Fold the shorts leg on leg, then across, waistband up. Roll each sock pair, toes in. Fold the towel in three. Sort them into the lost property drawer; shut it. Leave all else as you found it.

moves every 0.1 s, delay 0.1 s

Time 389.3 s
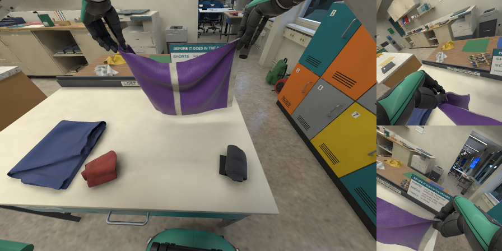C548 R540531366478595523496476597000t517537625i521551626m506547625r487546622l472549610e600537277 L445530362510597523577507437000t518458624i523445627m502452624r488453622l472451609e404521281 E506536

hold
hold
hold
hold
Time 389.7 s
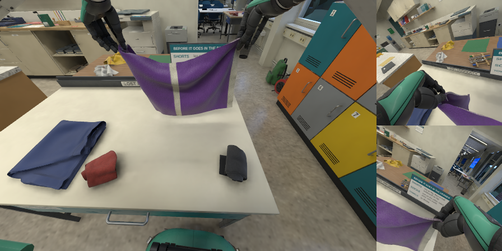C548 R540531366478595523496476597000t517537625i521551626m506547625r487546622l472549610e600537277 L445530362510597523577507437000t518458624i523445627m502452624r488453622l472451609e404521281 E506536

hold
hold
R499500501 L498500501500499499500
R498501503501500499500 L496500503501497499500
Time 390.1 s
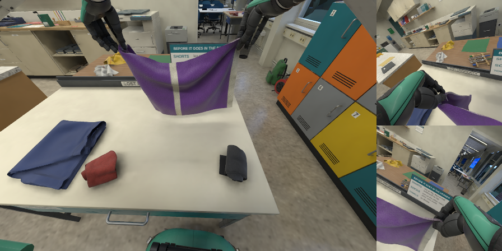C548 R540531366478595523496476597000t517537625i521551626m506547625r487546622l472549610e600537277 L445530362510597523577507437000t518458624i523445627m502452624r488453622l472451609e404521281 E506536

R496501506 L494501506501495499500
R494501508502500500500 L492501508502493499500
R493502509502500500500 L491502510502492498500
R492503510502500500500 L490502511502491498500
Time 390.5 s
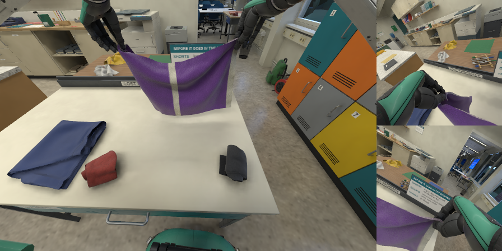C548 R538532369478594525495474596000t517537625i521551626m506547625r487546622l472549610e598537278 L442531365510596526582507443000t518458624i523445627m502452624r488453622l472451609e405522282 E506536

R492502511502500499500 L489502511502490498500
R492502511502500499500 L488502511503490498500e504499503
R492502511503500499500e493497504 L489502511503490498500e504498502
R493502511 L489502511503490498500e505498503
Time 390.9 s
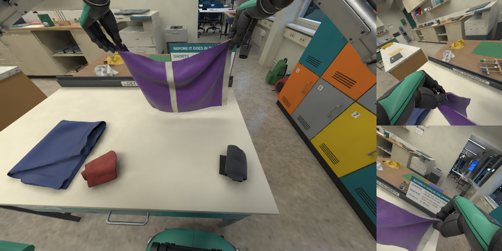C548 R535533373479594527495471596000t517537625i521551626m506547625r487546622l472549610e594537280 L438532370509595530589506455000t518458624i523445627m502452624r488453622l472451609e406521283 E506536

R492500510503500500500 L489501511503490498500m503509495
R492504510 L489503511502490498500
R492502511502501500500 L489502512502490498500m502510495
R493502511503501499500 L489503512502490498500
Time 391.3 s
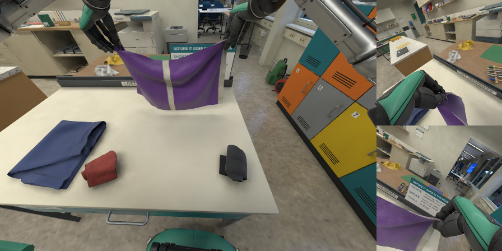C548 R532534378480593530495469595000t517537625i521551626m506547625r487546622l472549610e592537282 L434533374507594534594505466000t519458624i523445627m505451625r488453622l472451609e408521284 E506536

R492502511 L489502511503490498500
R492502511503500500500 L489501511503491498500
R492502511 L489502511503491498500
R492503510502500499500 L490502511503491498500
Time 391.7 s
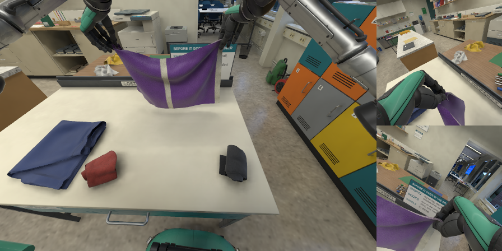C548 R528535383480592533495465594000t517537625i521551626m506547625r487546622l472549610e587537284 L428534380505592538598502481000t519458624i523445627m507451625r488453622l472451609e413522287 E506536

R493502509502500499500 L490502510502491498500
R494502508502500500500 L491501508502492498500
R496501506502500500500 L494501506502494499500
R497500504 L496500504501496500500
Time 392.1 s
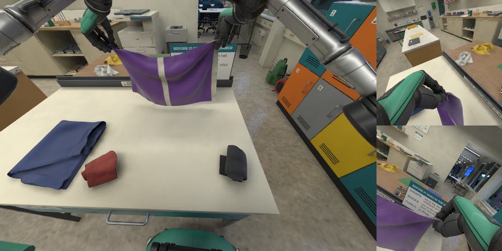C548 R525536387481592535495463593000t517537625i521551626m506547625r487546622l472549610e583537286 L424535384503591541600500493000t519458624i523445627m507451625r488453622l472451609e416522289 E506536

R499499502 L498500502501498500500
hold
hold
hold
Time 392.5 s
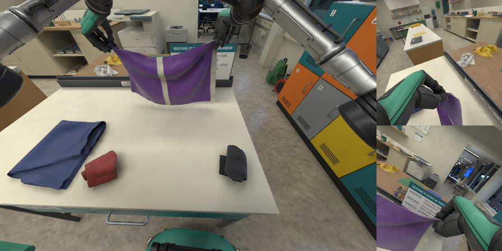C548 R525536388481591536495463593000t517537625i521551626m506547625r487546622l472549610e583537286 L423535385502591542600500496000t519458624i523445627m507451625r488453622l472451609e417522289 E506536

hold
R500500500
hold
hold
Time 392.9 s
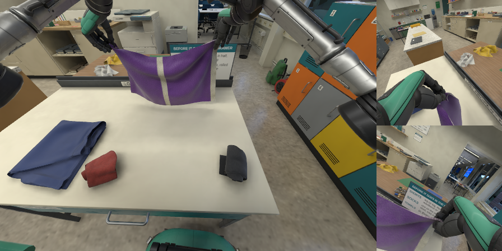C548 R525536388481591536495463593000t517537625i521551626m506547625r487546622l472549610e583537286 L423535385502591542600500496000t519458624i523445627m507451625r488453622l472451609e417522289 E506536

hold
hold
R500499499
hold
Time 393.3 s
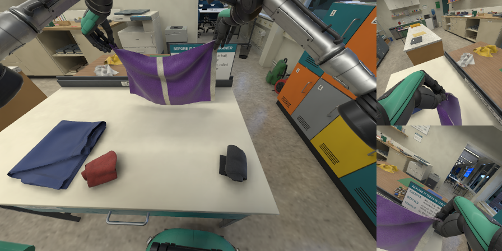C548 R525536388481591536495463593000t517537625i521551626m506547625r487546622l472549610e583537286 L423535385502591542600500496000t519458624i523445627m507451625r488453622l472451609e417522289 E506536

hold
hold
hold
hold
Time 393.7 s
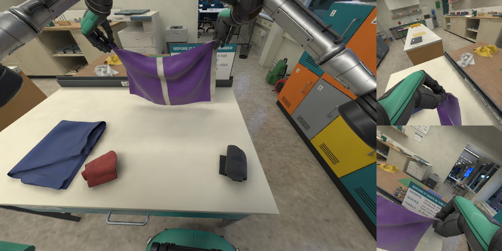C548 R525536388481591536495463593000t517537625i521551626m506547625r487546622l472549610e583537286 L423535385502591542600500496000t519458624i523445627m507451625r488453622l472451609e417522289 E506536

hold
R500499506 L500500505
R501501513 L500501511
R501504518 L500504517
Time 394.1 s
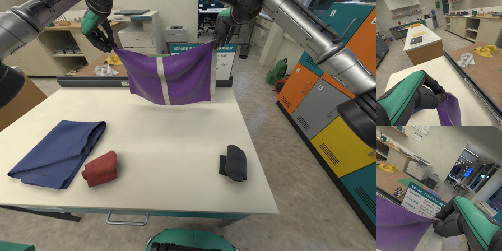C548 R525536390481591536495463593000t517537625i521551626m506547625r487546622l472549610e582536286 L423536386502591542600500496000t519458624i523445627m507451625r488453622l472451609e417522290 E506536

R502507520 L499507518
R502509515 L500510513
R503512506501499500500 L501513504
R506517494501498500500 L504517492500499500500
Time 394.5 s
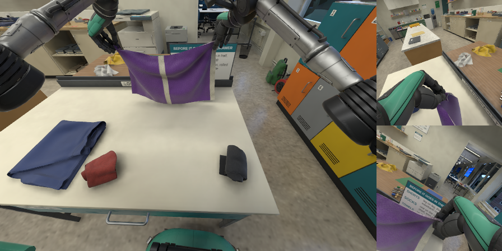C548 R525540396481592535495463593000t517537625i521551626m506547625r487546622l472549610e576535288 L423539392502591542600500496000t519458624i523445627m507451625r488453622l472451609e424522292 E506536

R508521485501497500500e525516491 L506520483e477511493
R509521480500496500500 L507521478500500500500e474511491
R508519479500495500500 L507519477e476511491
R507518478500495499500 L506518477e479511491
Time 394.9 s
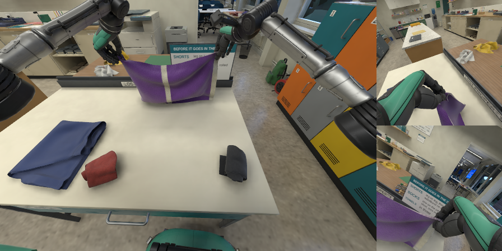C548 R528548391479591535491462592000t517537625i521551626m506546625r487546622l472549610e585542285 L426548386501591542600500496000t519458624i523445627m507451625r488453622l472451609e417526290 E506536

R506518478500495499500 L506518477e482510492
R507516478500495499500 L506517477
R507516477499495499500 L507516477
R507517477499495498500 L507517477
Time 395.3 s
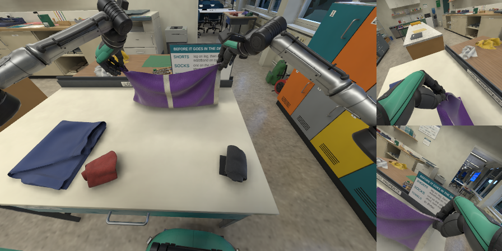C548 R532557381478591534483462591000t517537625i521551626m506546625r487546622l472549610e597549278 L429556375501590543600500496000t519458624i523445627m507451626r488453622l472451609e407532285 E506536

R507517478499495498500 L506516477
R507517479499495499500 L506517477
R507517479499495499500 L506517478
R507517478499495499500 L506518478
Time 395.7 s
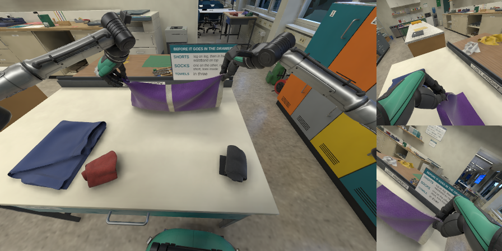C548 R534563373478592533477463590000t517537625i521551626m506546625r487546622l472549610e602552273 L431562367501590543600500496000t519458624i523445627m507451626r488453622l472451609e403535282 E506536

R507517478499495499500 L506518478
R506517479499495499500 L506517478
R506517480499495499500 L506517478e492504493
R506516481499495499500 L505516480e493502494
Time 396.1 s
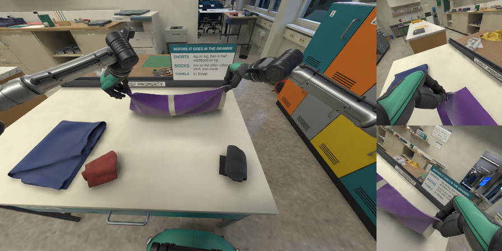C548 R538571363477593530469464588000t517537625i521551626m506546625r487546622l472549610e611555264 L434570357501590543600500496000t519458624i523445627m507451626r488453622l472451609e398539278 E506536

R505514483499496499500 L505514483
R504511487499497499500 L504511487
R502507491 L502507491
R501503496499499500500 L501503495
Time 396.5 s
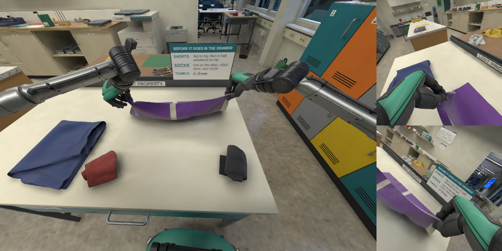C548 R540576358477593528465465587000t517537625i521551626m505546625r487546622l472549610e614556260 L436575352501590543600500496000t519458624i523445627m507451626r488453622l472451609e397540276 E506536

L500501498499500499500
R501499500 L500500500
hold
hold
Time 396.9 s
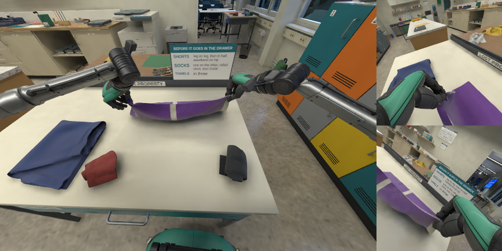C548 R540576357477593528465466587000t517537625i521551626m505546625r487546622l472549610e614556259 L436575351502591542600499496000t519458624i523445627m507451626r488453622l472451609e396540276 E506536

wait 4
R500501497501499500500 L501501497
R501503494 L502503494501500500500
R503506490502498500500 L502506490502500500500
R504508488503498501500 L502508487503500500500
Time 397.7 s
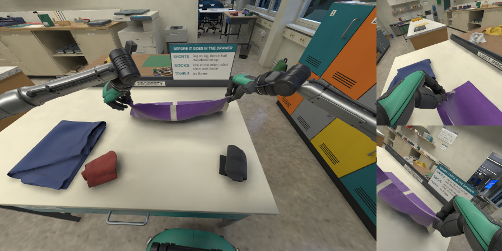C548 R540577356477593528464465586000t517537625i521551626m505546625r487546622l472549610e616556257 L437576350502590543600500496000t519458624i523445627m507451626r488453622l472451609e396541275 E506536

R504511485503497501500 L503510485503500500500
R504512483503497501500 L503511483503500500500
R505513483504497501500e511497480 L503512483503500500500
R505513483504497501500 L503513483504500500500
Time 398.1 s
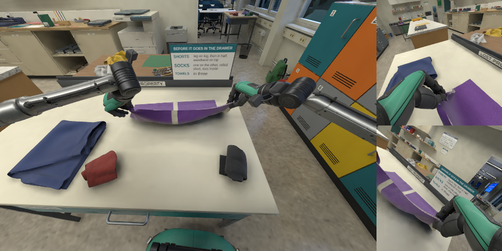C548 R542582350474591532461460583000t517537625i521551626m506546625r487546622l472549610e620557250 L438581344502588547600500496000t519458624i523445627m507451626r488453622l472451609e393543272 E506536

R504513484504497501500 L503514483504500500500
R504514484503497501500 L503514483503500500500
R504514485503496501500 L503514484503500500500
R504514485502496501500 L503514485
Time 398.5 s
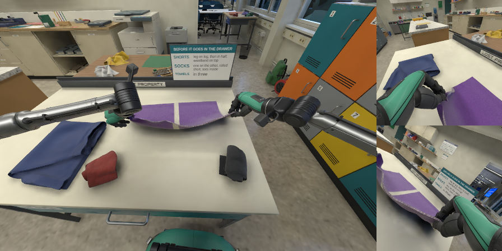C548 R544587344472589536458455579000t517537625i521551626m506546625r487546622l472549610e624556242 L440586337502586552600500496000t519458624i523445627m507451625r488453622l472451609e391545270 E506536

R503514485500495500500 L503515484501500499500
R503514486499495500500 L503514485501500499500
R503514487499494500500 L502515485501500500500
R503515488498494499500 L502516486
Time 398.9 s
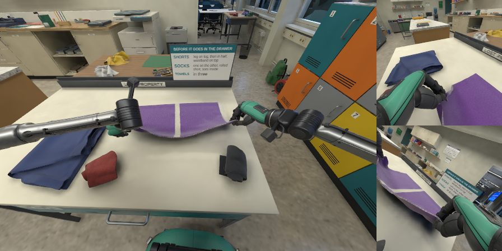C548 R545592339469589535454454576000t517537625i521551626m506546625r487546622l472549610e626555239 L441592332502585553600500496000t519458624i523445627m507451625r488453622l472451609e391547268 E506536

R503515489498494499500 L502516487e500503499
R502516490497494498500 L502516489498500500500
R501515492496493498500 L501515492496500500500
R500514494496493497500 L501515494494500500500
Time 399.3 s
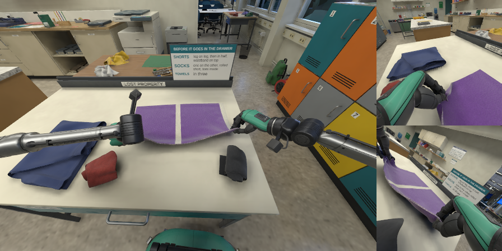C548 R546600333468590529446458573000t517537625i521551626m505546625r487546622l472549610e627553237 L442599326502585552600500496000t519458624i523445627m507451625r488453622l472451609e390549267 E506536

R500511496497495498500 L500511496495500500500
R500508497498496498500 L500508498496500500500
hold
L500501499
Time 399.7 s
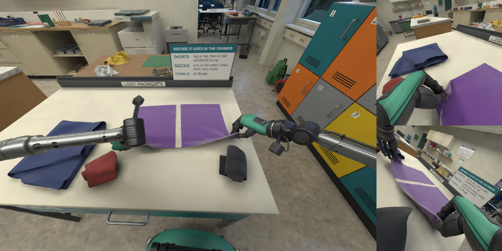C548 R546604332469592523439463570000t518537625i521551626m505546625r487546622l472549610e626553238 L442604325502588547600500496000t519458624i523445627m507451626r488453622l472451609e391551268 E506536

hold
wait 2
L500501500t501463480i495527488
L500502499t499476488i496515494m497503497r499493501l498494501
L499502499t497504498i498495499m498488500r498480502l498482502
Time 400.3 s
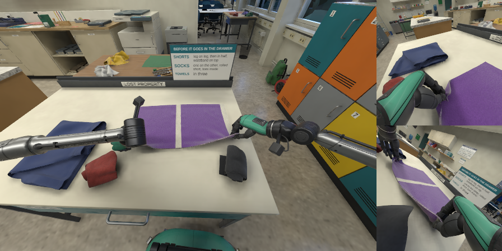C548 R546604332469592523439463570000t518537625i521551626m505546625r487546622l472549610e626553238 L442604325502588547600500496000t519458624i522445627m506451625r488451622l471449610e391551268 E506536

L499501499501500500500t496524501i499482499m498478501r499471501l500476500
L499501499t496527501i500481499m499474501r501482499
Lt498522500i500483498
R500500500 Lt500507499i500493499m500493499r501496498l501493499
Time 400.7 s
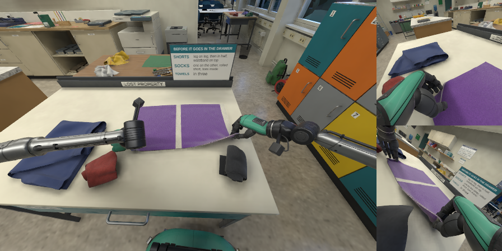C548 R546604332469592523439463570000t518537625i521551626m505546625r487546622l472549610e626553238 L442605324502588547600500496042t515482625i521425626m504425626r488427622l471426610e391551267 E506536

Li500499500
hold
Li500501500
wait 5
L500492499499501500500
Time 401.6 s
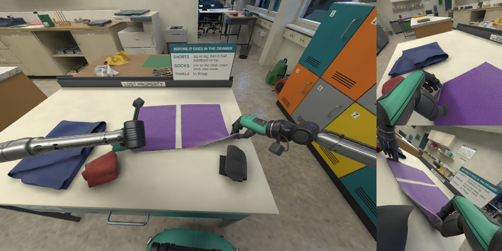C548 R546604332469592523439463570000t518537625i521551626m505546625r487546622l472549610e626553238 L442605324502588547600500496044t515483624i521424625m504423625r488423621l472421609e391551267 E506536

L499484499498502501500
L498475499498503501500
L498470499497505500500
L499470500496507500500
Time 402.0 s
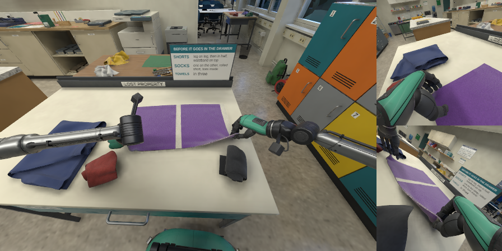C548 R546604332469592523439463570000t518537625i521551626m505546625r487546622l472549610e626553238 L441598324503589545600501492044t515483624i521424625m504423625r488423621l472421609e389548266 E506536

L500476501496509501500e494486495
L502483503496511502500
L505487505497513502500
L507490508497514503500
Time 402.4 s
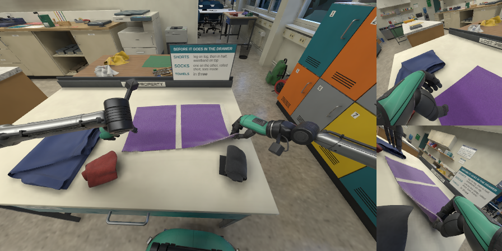C548 R546605332469592523439463570000t518537625i521551626m505546625r487546622l472549610e626553238 L442589324507592539598501478044t515483624i521424625m504423625r488423621l472421609e387543264 E506536

L509491510497515503500
L512491512497515502500
L515492514497514502500
L517493515497514502500
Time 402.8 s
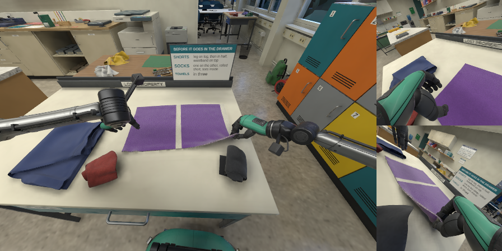C548 R546605332469592523439463570000t518537625i521551626m505546625r487546622l472549610e626553238 L446585329512594533591503458044t515483624i521424625m504423625r488423621l472421609e388542266 E506536

L518493517497514502500
L518494518497514502500
L520494519497514502500
L520495519497514502500e511495513
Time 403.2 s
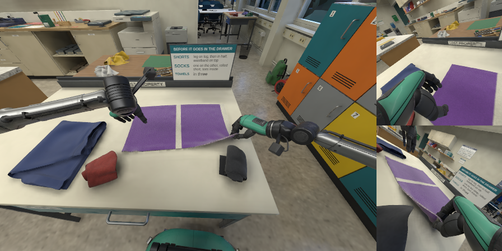C548 R546605332469592523439463570000t518537625i521551626m505546625r487546622l472549610e626553238 L453583336514596525581503441044t515483624i521424625m504423625r488423621l472421609e392541271 E506536

L521496520497514502500
L521496520498514502500
L521497520498514502500
L520497519497514502500
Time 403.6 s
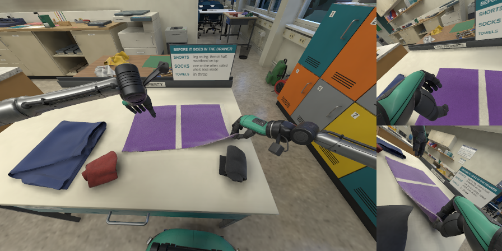C548 R546605332469592523439463570000t518537625i521551626m505546625r487546622l472549610e626554238 L462581344516597518567503426044t515483624i521424625m504423625r488423621l472421609e397540277 E506536

L519498519497514502500
L518498518497514502500
L517499517498514502500
L516499516499514502500
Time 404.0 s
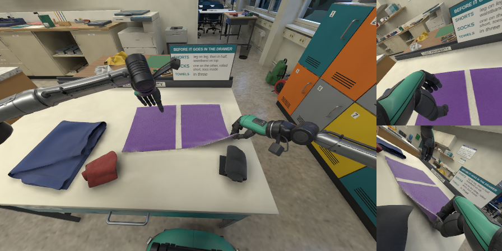C548 R546605332469592523439463570000t518537625i521551626m505546625r487546622l472549610e626553238 L470581352515598509551500414044t515483624i521424625m504423625r488423621l472421609e402540282 E506536

L515500516500515502500e509496507
L515500516501515502500
L515501516501514502500
L515501516501514502500
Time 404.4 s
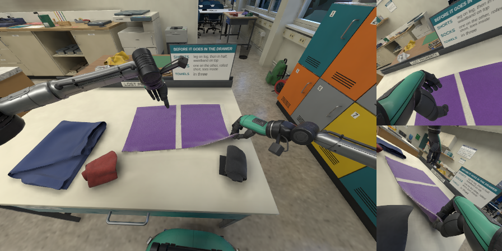C548 R546605332469592523439463570000t518537625i521551626m505546625r487546622l472549610e626553238 L475581358513599506534501406044t515483624i521424625m504423625r488423621l472421609e405539284 E506536

L515502516501514502500
L515503516501514502500
L515503516501514502500
L515503516501515502500
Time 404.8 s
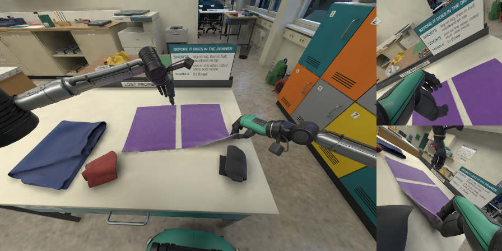C548 R546605332469592523439463570000t518537625i521551626m505546625r487546622l472549610e626553238 L481582365511599503514502401044t515483624i521424625m504423625r488423621l472421609e410539287 E506536

L515504516500515502500
L515505516501514503500
L515505516501514503500
L515506516501514502500
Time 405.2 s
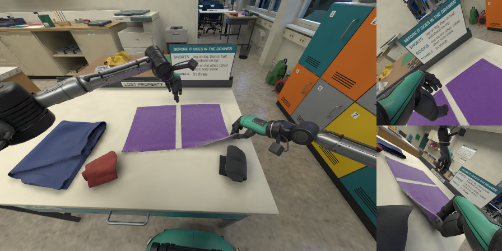C548 R546605332469592523439463570000t518537625i521551626m505546625r487546622l472549610e626553238 L488584372507600501490502401044t515483624i521424625m504423625r488423621l472421609e418541291 E506536

L515506516501514502500
L514507516501514502500
L514507517501514502500
L514508517501514502500
